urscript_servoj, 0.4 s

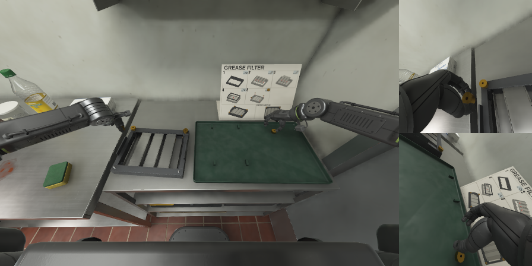R joints 96 66 -116 88 111 -35 -37, 561 -350 97, 7 -7 -100, 72 69 0, 42, tips 12 12 105, 20 67 105, 5 66 105, -8 34 56, -18 33 50. L joints 90 68 -104 108 48 -67 81, 538 359 117, 0 0 -100, -88 -48 0, 19, tips 12 -21 104, 20 -52 105, 6 -54 105, -9 -36 47, -18 -35 43. Torso joints 789. Base. Head 0 50. Camera 130 0 574, 64 0 -77, 0 -100 0
servoj([1.6824, 1.1600, -2.0245, 1.5309, 1.9425, -0.6071, -0.6507]) # right
rq_move(124) # right
set_thumb([0.012, 0.012, 0.105]) # right
set_index([0.020, 0.067, 0.105]) # right
set_middle([0.005, 0.066, 0.105]) # right
set_ring([-0.008, 0.034, 0.056]) # right
set_little([-0.018, 0.033, 0.050]) # right
servoj([1.5772, 1.1943, -1.8152, 1.8910, 0.8390, -1.1715, 1.4207]) # left
rq_move(194) # left
set_thumb([0.012, -0.021, 0.104]) # left
set_index([0.020, -0.052, 0.105]) # left
set_middle([0.006, -0.054, 0.105]) # left
set_ring([-0.009, -0.036, 0.047]) # left
set_little([-0.018, -0.035, 0.043]) # left
set_torso([0.789])
set_base([0.000, 0.000, 0.0000])
set_head([0.0004, 0.8801])

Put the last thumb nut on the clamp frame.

servoj([1.4289, 0.9913, -1.8244, 0.9636, 2.3216, -0.8032, -1.0646]) # right
rq_move(122) # right
set_ring([-0.008, 0.034, 0.055]) # right
set_little([-0.018, 0.034, 0.049]) # right
servoj([1.5780, 1.1963, -1.8150, 1.8937, 0.8390, -1.1725, 1.4207]) # left
rq_move(241) # left
set_thumb([0.014, -0.039, 0.099]) # left
set_index([0.019, -0.044, 0.102]) # left
set_middle([0.005, -0.045, 0.102]) # left
